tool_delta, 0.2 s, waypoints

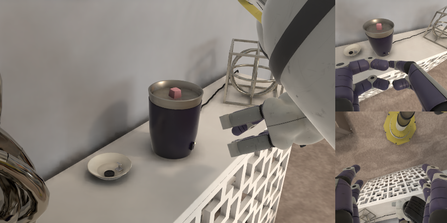R 543 218 479, 0 100 0, -78 0 -62, 202, tips 29 -117 235, 29 116 235, -29 116 235, -29 -116 235. L 191 413 774, -47 56 68, 82 0 57, 0, tips 0 0 235, 29 -18 173, -29 -18 173, -29 18 173. Camera 545, 2 43 90, 100 -5 0

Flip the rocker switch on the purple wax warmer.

done
